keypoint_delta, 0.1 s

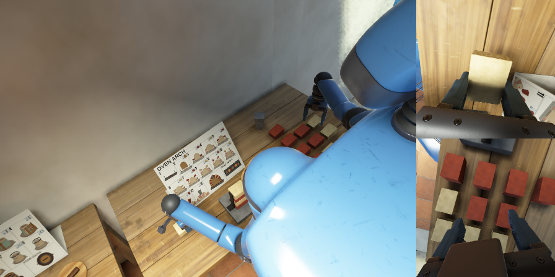R 387 1015 950, -12 97 -21, -85 1 52, 78. L -280 1068 460, 0 100 7, -58 -6 82, 55. Base. Camera 1194, -12 74 66, 99 16 0

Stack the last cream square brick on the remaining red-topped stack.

R500500500 L536476541510498498497500518 B500500500
